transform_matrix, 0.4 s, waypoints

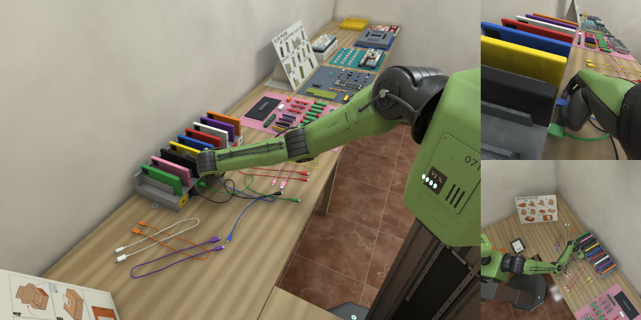R 377 -621 18, 25 -28 -93, -80 -60 -3, 4, tips 12 35 105, 18 63 107, 7 45 63, -10 43 55. Base. Camera 539 224 789, -25 -74 -63, -94 34 -2
matrix: 0.546 -0.800 0.248 0.377 -0.749 -0.599 -0.285 -0.621 0.376 -0.030 -0.926 0.018; gripper: 0.004; thumb: 0.012 0.035 0.105; index: 0.018 0.063 0.107; middle: 0.007 0.045 0.063; ring: -0.010 0.043 0.055
base: 0.000 0.000 0.000

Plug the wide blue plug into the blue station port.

matrix: 0.599 -0.759 0.256 0.362 -0.682 -0.651 -0.333 -0.608 0.419 0.025 -0.908 0.045; gripper: 0.017; thumb: 0.019 0.024 0.107; index: 0.017 0.066 0.108; middle: 0.007 0.044 0.073; ring: -0.010 0.041 0.065
base: 0.000 0.000 0.001
